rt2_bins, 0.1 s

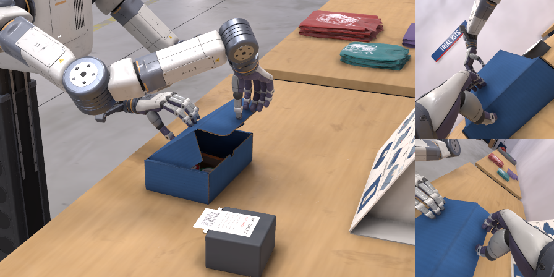R 632 -61 986, -6 0 -100, 4 100 0, 41, tips 15 19 124, 22 75 125, 4 75 125, -12 76 122, -28 78 109. L 461 -39 895, 78 -3 -63, -61 24 -76, 71, tips 15 -4 124, 21 -89 126, 4 -90 125, -13 -90 122, -27 -92 108. Base. Camera 1136 -1451 1571, -36 84 -41, 92 39 0

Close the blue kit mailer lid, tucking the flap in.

0 128 128 124 128 130 128 144 128 128 128 128 128 128 128 128 128 128 128 128 128 128 128 128 128 128 128 128 128 67 128 128 128 128 128 128 128 128 128 128 128 128 128 128 128 128 128 128
